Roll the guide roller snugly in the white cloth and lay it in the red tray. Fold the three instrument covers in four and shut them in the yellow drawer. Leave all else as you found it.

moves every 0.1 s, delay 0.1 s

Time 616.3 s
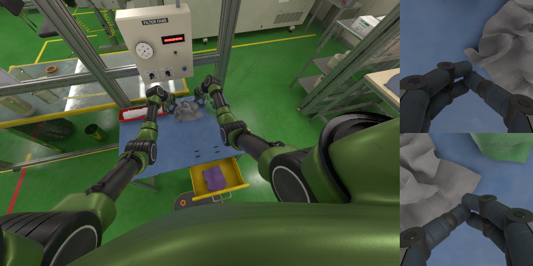C562 R501694409500600500593500463000t500496644i512504646m488506646e537631319 L452693396500600499566501575000t500506644i512497646m488497646e443629296

R500530499e500525503 L500531499e499526503
R500530499e500525503 L500530499e499525503
R500526498e500525503 L500526499e499525502
R500517498e500521502 L500517498e499522502
hold
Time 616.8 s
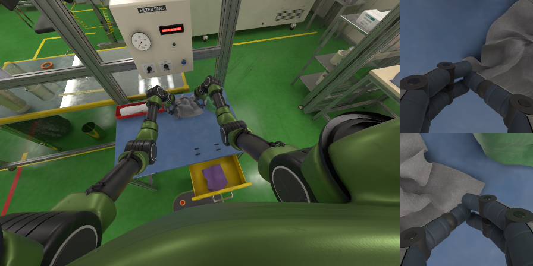C562 R501694409500600500593500463000t500496644i512504646m488506646e537630318 L452693395500600499566501575000t500506644i512497646m488497646e443628296

hold
hold
hold
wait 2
R500506499 L502505499
R500512499 L504511498
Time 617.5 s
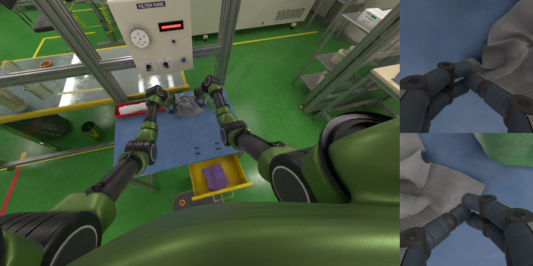C562 R501693409500600500593500463000t500496644i512504646m488506646e537631318 L452693395500600499566501575000t500506644i512497646m488497646e443629296

R501517499 L505517497
R501518499 L506519497501500500500
R501518499 L506519497
R501518498 L506519497
R501518499 L505518497
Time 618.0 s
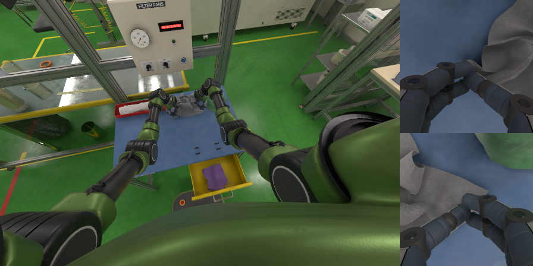C562 R502700409500600500593500463000t500496644i512504646m488506646e537630320 L455700395500600500566500575000t500506644i512497646m488497646e444629296

R501517499 L505517497
R500512499 L504512497i500503500
Lt500492496i500509497m500507497
R500501498t500506498i500494498m500496499 Lt500485492i500514494m500513494
Rt500516492i500487494m500489495 Lt500482489i500516491m500515492
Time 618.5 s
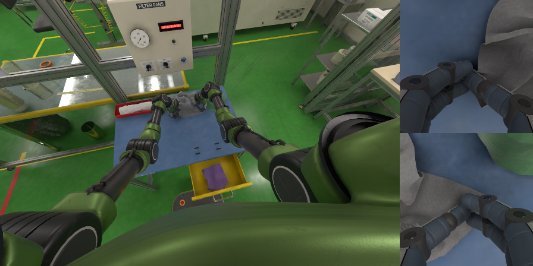C562 R502706410500600500593500463000t500496644i512504646m488505646e537628321 L456706394500600500566500575000t500504644i512499646m488499646e444628297

Rt500524485i500480489m500483490 Lt500483490i500515492
Ri500480489 Lt500484491
hold
Rt500519488i500482490m500485492
R500498498 L500498498
hold
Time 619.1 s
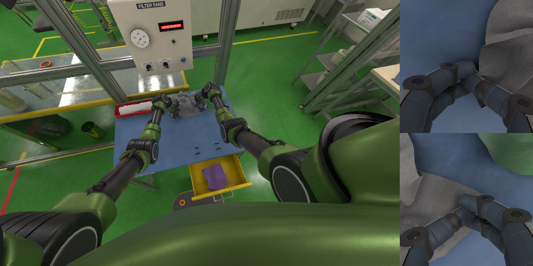C562 R502706409500600500593500463000t500501642i512501645m488503644e537628321 L456706394500600500566500575000t500503643i512500645m488500645e444628297

hold
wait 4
R500500498 L500500498
R500501498 L500501498
R500502498 L500503498
R500502499 L500503499
